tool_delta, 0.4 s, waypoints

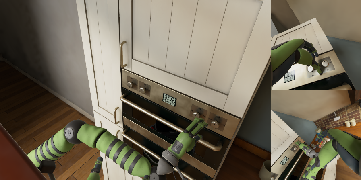R -32 474 288, 40 43 81, 90 0 -44, 118, tips 15 -28 141, 23 110 144, 6 110 144. L 262 573 514, 76 14 64, -5 99 -15, 49, tips 15 -9 146, 23 -73 143, 6 -73 144. Camera 2107, 1 59 81, 100 -1 0

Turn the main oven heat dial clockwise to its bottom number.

R500500500500500500500 L523498519507497466499t500501500i500500500m500500500
